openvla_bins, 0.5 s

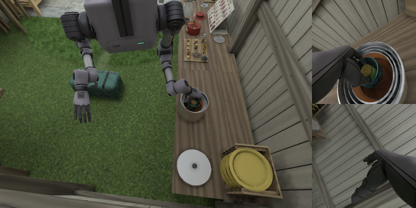R -394 63 868, -9 89 44, 39 44 -81, 96, tips 15 -12 123, 26 105 124, 5 106 125, -16 106 122, -40 102 103. L 270 -15 1077, 5 50 86, -98 17 -4, 20, tips 15 -22 124, 22 -69 126, 5 -45 62, -12 -43 55, -28 -40 51. Base. Camera 1867, -2 -51 -86

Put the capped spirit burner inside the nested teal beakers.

128 128 128 128 128 128 255 128 128 128 128 128 128 128 128 128 128 128 128 128 128 128 128 128 128 128 128 128 68 126 140 130 129 116 131 128 128 128 128 128 128 128 128 128 128 128 128
